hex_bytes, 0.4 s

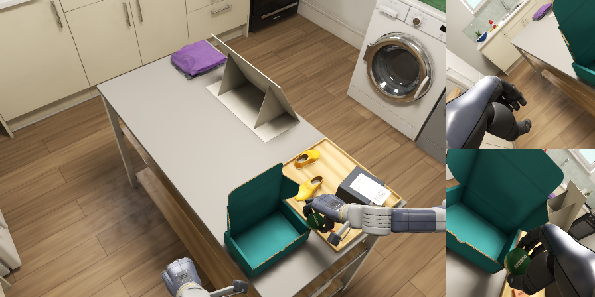R 271 983 555, -8 99 11, -59 -13 80, 45, tips 15 16 124, 21 76 125, 4 76 125, -13 70 122, -28 72 109. L -92 920 350, -7 99 16, 41 17 -90, 24, tips 15 -27 124, 21 -67 126, 4 -66 125, -12 -67 122, -27 -69 109. Base. Camera 1111, 0 76 65, 100 0 0

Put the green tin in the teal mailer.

C2A97E8AA7F0802846AF78008008008008008008008008008008008008008008007FE7FD803800800800BF1800800800800800800800800800800800800800800800800800800
